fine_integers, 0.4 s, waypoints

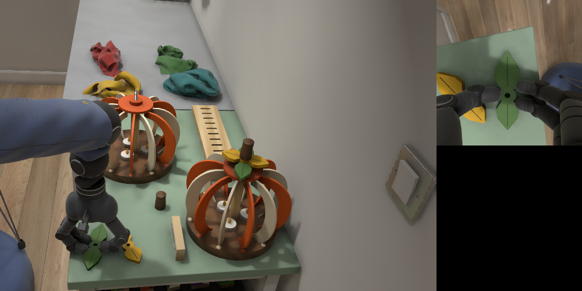R 535 -427 3, 1 1 -100, -97 25 -1, 23, tips 0 -25 158, 15 20 160, -15 20 160. Base. Camera 580 -1170 830, 23 79 -57, 97 -19 13
53473,-42672,258,-19121,24803,-16,2264,0,-2479,15806,1517,2030,15973,-1517,2039,16013,0,0,0

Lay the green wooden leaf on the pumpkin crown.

53456,-42657,1358,-19122,24804,-18,809,0,-1663,15391,1517,1333,15669,-1517,1138,15604,-1,-1,2
